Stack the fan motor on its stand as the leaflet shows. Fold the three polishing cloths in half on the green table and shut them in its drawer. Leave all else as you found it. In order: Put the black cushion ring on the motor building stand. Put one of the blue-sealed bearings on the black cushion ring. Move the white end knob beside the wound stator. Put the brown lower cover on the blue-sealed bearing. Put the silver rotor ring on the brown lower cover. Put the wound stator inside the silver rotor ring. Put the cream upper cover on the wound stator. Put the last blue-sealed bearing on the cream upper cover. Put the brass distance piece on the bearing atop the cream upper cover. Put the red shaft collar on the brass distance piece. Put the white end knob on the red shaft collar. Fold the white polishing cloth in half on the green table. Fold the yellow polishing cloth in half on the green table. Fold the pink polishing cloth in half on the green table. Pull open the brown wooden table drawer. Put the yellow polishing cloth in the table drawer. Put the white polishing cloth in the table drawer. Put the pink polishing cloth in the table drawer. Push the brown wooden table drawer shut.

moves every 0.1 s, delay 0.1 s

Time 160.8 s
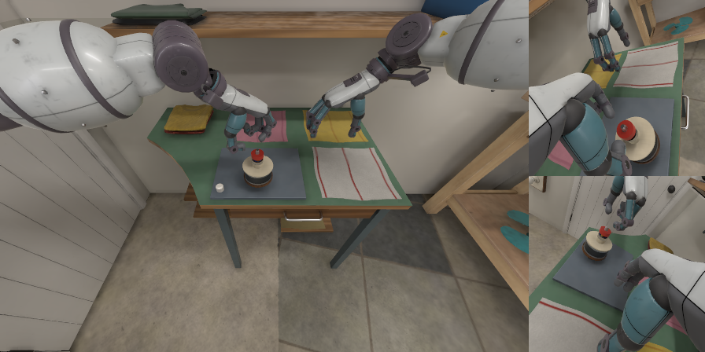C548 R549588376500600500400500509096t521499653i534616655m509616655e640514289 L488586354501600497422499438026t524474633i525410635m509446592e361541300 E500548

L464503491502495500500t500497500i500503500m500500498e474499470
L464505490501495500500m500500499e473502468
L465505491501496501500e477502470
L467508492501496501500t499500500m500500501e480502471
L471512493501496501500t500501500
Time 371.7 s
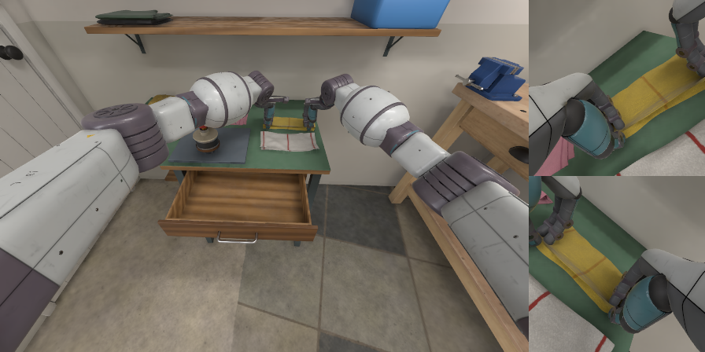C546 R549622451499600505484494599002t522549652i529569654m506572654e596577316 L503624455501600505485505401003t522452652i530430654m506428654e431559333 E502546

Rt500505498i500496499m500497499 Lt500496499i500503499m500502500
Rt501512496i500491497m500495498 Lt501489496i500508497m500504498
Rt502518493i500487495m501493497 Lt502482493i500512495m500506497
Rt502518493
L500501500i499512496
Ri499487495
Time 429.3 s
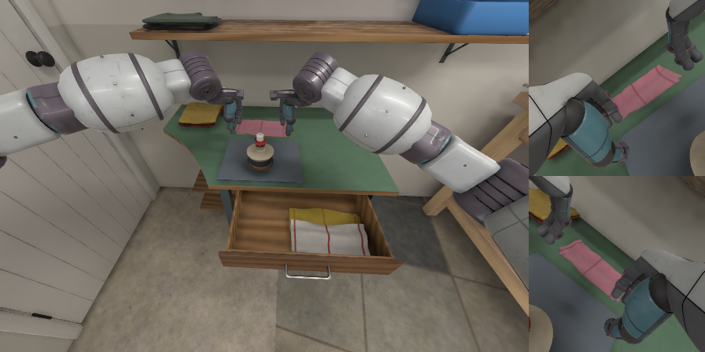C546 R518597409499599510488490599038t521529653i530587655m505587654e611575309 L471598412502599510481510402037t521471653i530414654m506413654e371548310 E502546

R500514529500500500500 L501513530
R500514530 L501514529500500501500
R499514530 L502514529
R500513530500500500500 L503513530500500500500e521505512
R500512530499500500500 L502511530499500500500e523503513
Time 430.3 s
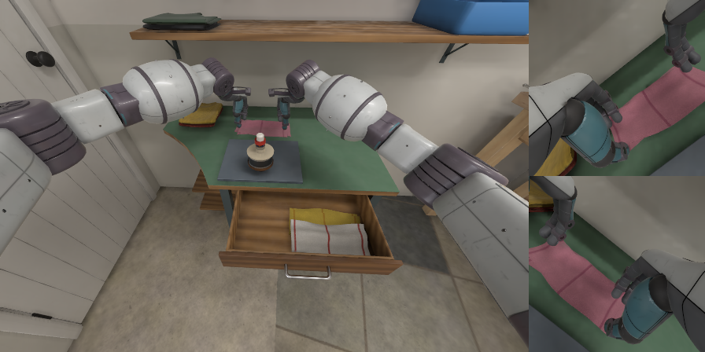C546 R518610441499600505488495599038t521529653i530587655m505587654e589574320 L472611444501600505481505402037t521471653i530414654m506413654e396553324 E502546

R500509532498500500500 L502508532499500501500
R500507532498500500500 L502507532498500500500
R500505526 L502505526498500500500
R501503518500500499500 L501503518
R501501509 L501500509
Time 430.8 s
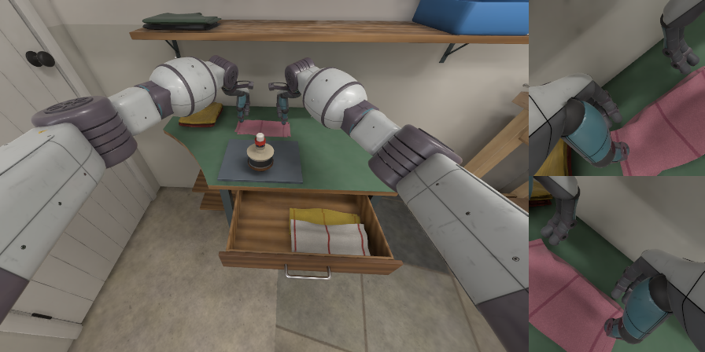C546 R519614457499600500488500599038t521529653i530587655m505587654e570568326 L474615460501600500480500402037t521471653i530414654m506413654e417555331 E502546

L500499503
hold
hold
hold
hold
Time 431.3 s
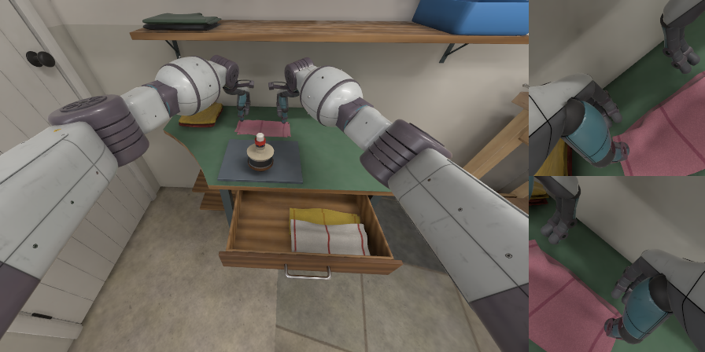C546 R519615460500600501488499599038t521529653i530587655m505587654e566566328 L474616462500600500480500402037t521471653i530414654m506413654e421555332 E502546

R499499501
R499499502
hold
hold
hold
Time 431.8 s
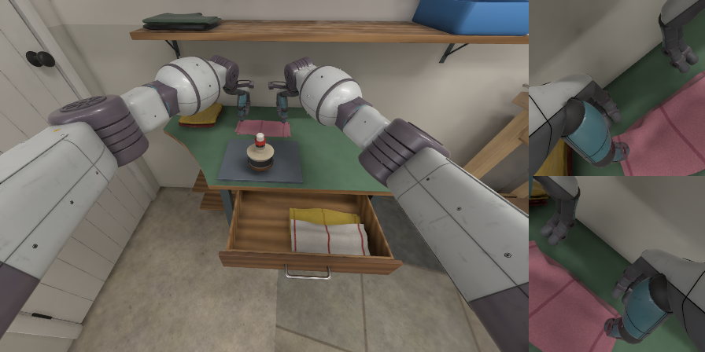C546 R519614460500600501488499599038t521529653i530587655m505587654e566566328 L474616462500600500480500402037t521471653i530414654m506413654e421555332 E502546

R500502500499500500500 L500502501499500501500
R500504500498500500500 L500504501498500501500
R500507501498500500500 L500507502498500500500
R501508501498500500500 L500509502497500500500
R501509501497500499500 L500509502497500501500
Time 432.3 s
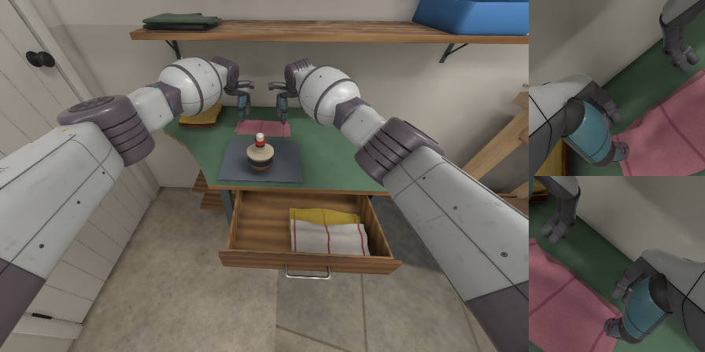C546 R519616460500600498488502599038t521529653i530587655m505587654e563565328 L473617463500600498480498402037t521471653i530414654m506413654e424555333 E502546

R501509501497500499500 L501508502498500501500
R500509501498500500500 L500509501498500501500
R500509500499500500500 L499509500
R501507500499500500500 L500507500
R500506500 L500505501
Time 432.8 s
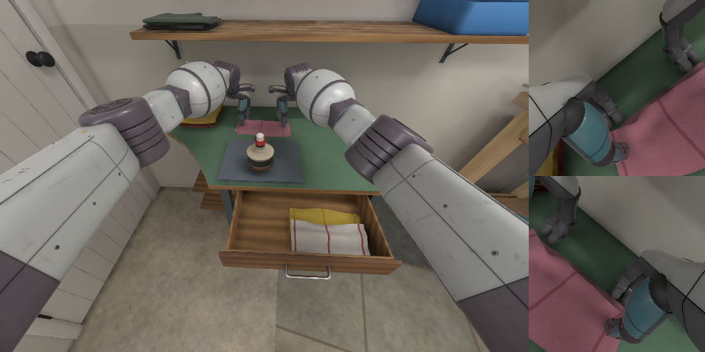C546 R519621460500600494488506599038t521529653i530587655m505587654e558564329 L473623463499600494480494402037t521471653i530414654m506413654e431556333 E502546

L500502501499500500500
hold
hold
Ri500501500
Ri500499500 Lt500499500i500501500m500501500
Rt500504500i500497500m500499500 L500501500
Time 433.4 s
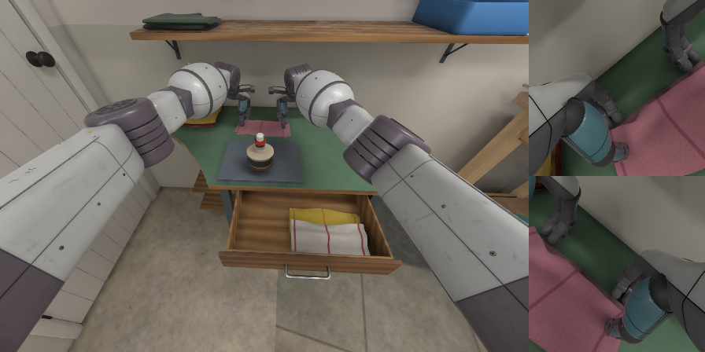C546 R519622461500600494488506599038t521529653i530587655m505587654e557565329 L473623463499600493480493402037t521471653i530414654m506413654e433557334 E502546

Rt500506499i500496499m500498499 L500501499501500500500t500498500i500501500m500502500
R500502499t500507499i500495499 Lt500498500i500501500m500501500
Rt500504500m500498500 L499501499t500494499i500503499m500501499
R500501498501500500500t500503499 L500500499501500500500t500498500i500502500m500503500
Rt500501500m500498500 L500500499t500498500m500501500
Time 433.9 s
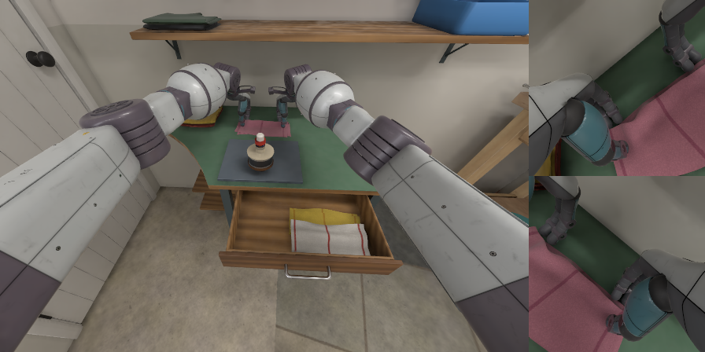C546 R519622460500600494488506599027t522536653i530582654m506585654e558565329 L473624463499600494480494402030t522466653i530416654m506415654e431557333 E502546

Rt500503500i500497500m500498500 L500500499t500501501i500499501
R501501499t500502500 Lt500498500i500502500m500502500e495496500
R501501499501500500500t500503500i500496500m500498500e508500500 L499501499501499499500t500499500i500501500m500501500
R501500499m500497500 Lt500495499i500504499m500502500
R501501499t500503500i500497500 L500500499t500494499i500505499m500502500
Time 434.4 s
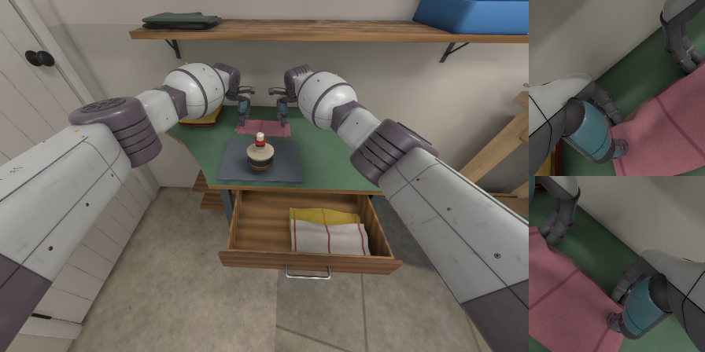C546 R519622460500600496488504599021t522539652i530579654m506582654e561566328 L473623462499600496481496402027t522465653i530417655m506417654e427556333 E502546

Ri500497500m500497500 L501502498500501500500t500496499i500503500
R501500499t500503499 Lt500502501i500499501
Rt500503499i500496499m500498499 L500500500501500500500t499500501i500501501m500503501
R500501499501500500500m500498499 Lt500501500i500501500m500501500
Rm500498500 Lt500494499i500505499m500502500
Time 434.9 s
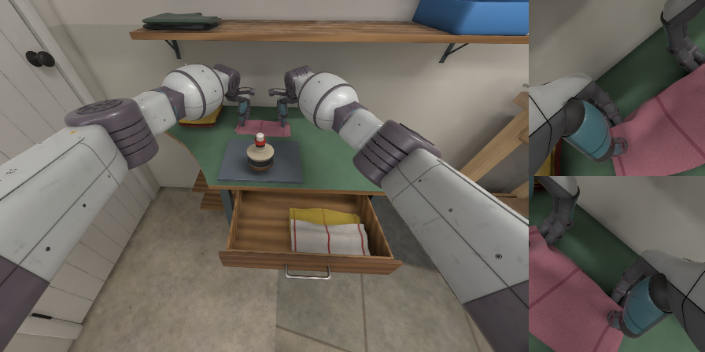C546 R519622459500600496488504599014t522543652i530576654m506578653e563567328 L473624462499600497481497402021t521462653i530421655m506420655e426557333 E502546

Lt501493498i500505499m500503499
R500500500
Rt500501500 L500501499i500502499
Ri500498500 Lt500498500
R500500499 L499500499i500501500
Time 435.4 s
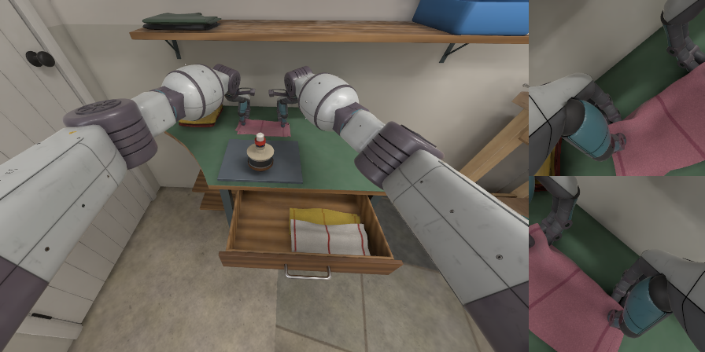C546 R519622459500600497488503599012t522544652i530575653m506577654e564567328 L473624462499600497481497402010t522455651i530427653m506423654e425557333 E502546

Rt500501500m500499500
Rt500502500 L500500499i500501500m500501500
R500501499m500498500 Lt500499500i500501500m500502500
Ri500498500 L500501499i500501500
Rt500502500 Lt500499500i500501500
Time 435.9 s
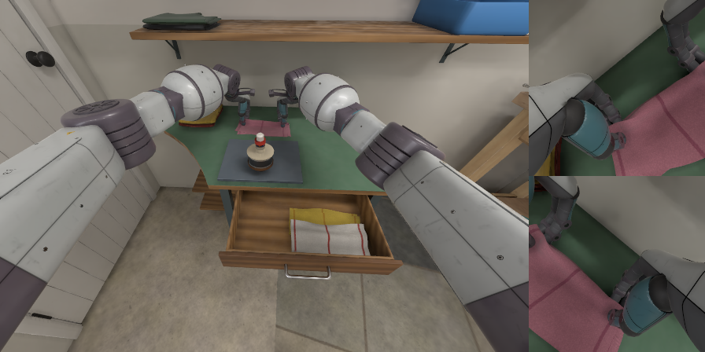C546 R519622459500600497488503599010t522545652i530574654m506576654e564567328 L473624461499600497481497402007t522454652i530427654m506425654e424557332 E502546

Rm500498500 Lt499498500i500502500m500501500
R500501499i500498499
Rt500502499i500497499m500498499 L500500499m500502500
Rt500502499 Lt500498500i500502500
hold
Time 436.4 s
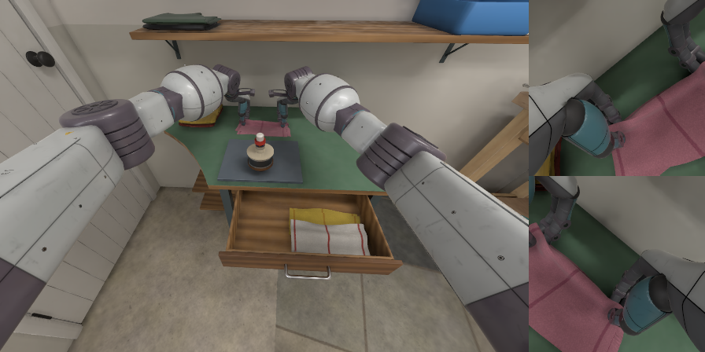C546 R519622458500600497488503599006t522547652i530571653m506574654e565568327 L473624461499600497481497402004t522452652i530429654m506426654e423557332 E502546

Li500502499m500502499
L500501500t500498499i500503499
R500500499 L500501499m500502500
hold
hold
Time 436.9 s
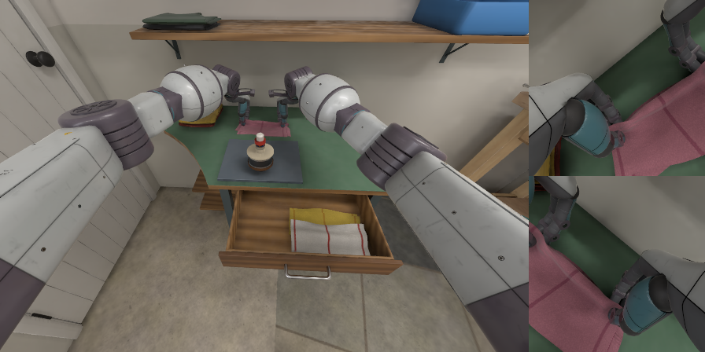C546 R519622458500600497488503599005t522547651i530571653m506574653e565568327 L473624461499600497481497402002t522451652i530430654m506428654e423557332 E502546

hold
Rt500503500i500498500m500498500 Lt501495499i500503499m500501499
Rt500510497i500493498m500496499 Lt501488496i500508497m500504498
Rt501516494i500489496m501494498 Lt502482493i499512495m500506497
Rt501516494i500489496m501494498
hold
Ri499489496m500495498
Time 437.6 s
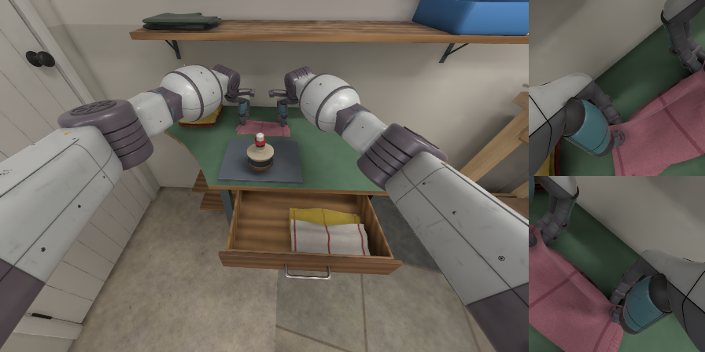C546 R519622458500600497488503599000t523551651i530570653m506571653e565568327 L473624461499600497481497402000t522450651i529430653m506431652e423557332 E502546

Ri499488496m500494498
hold
Rt501516494
Ri499487495
R501498500 L499497500
R501495499m500494497 L499495499501500500500
R500491498501500500500t502517494i500487495 L500491498
R500489497502500500500 L500489497502500499500
R500489497503500500500 L500488496502500499500
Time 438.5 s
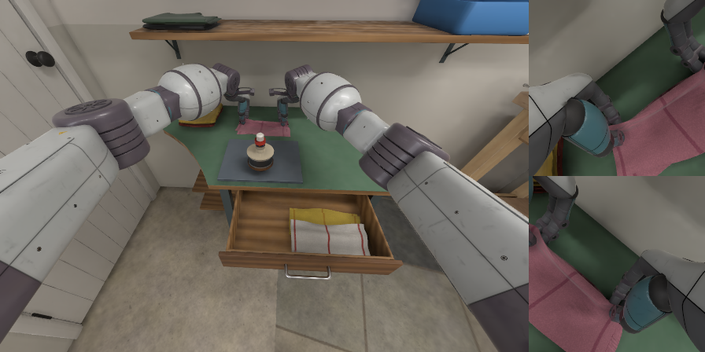C546 R519620458500600498488502599000t522551651i529570654m506568653e567568327 L473622460499600498481498402000t522450651i529430653m506431652e421556332 E502546

R500489496i500486495 L499489495502500500500
R500488496502500500500m501495498 L500489496502500500500
R500488497502500501500 L499488496502500499500
R499489496503500501500t502517493 L500488495502500499500
R500489495i499486494 L499489495502500499500
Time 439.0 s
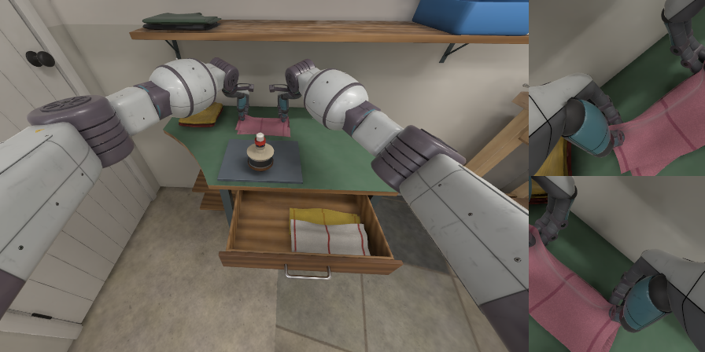C546 R519614456500600502488498599000t522551651i530569654m506568653e573568326 L473616458500600502481502402000t522450651i529430653m506431652e413554330 E502546

R500491496502500500500 L500491496502500499500
R499493498 L500493498
R500497499
hold
hold
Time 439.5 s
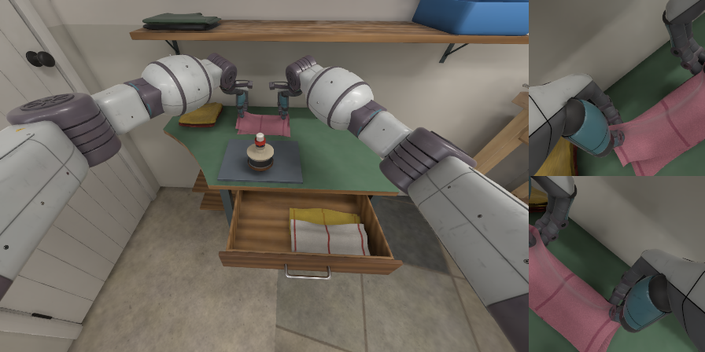C546 R519610455500600505488495599000t522551651i530569654m506568653e577569325 L473611457501600505481505402000t522450651i529430653m506431652e409553329 E502546

hold
L500500499
hold
R501496497501500500500 L500496497501500500500
R501491492502500500500 L502491492502500500500
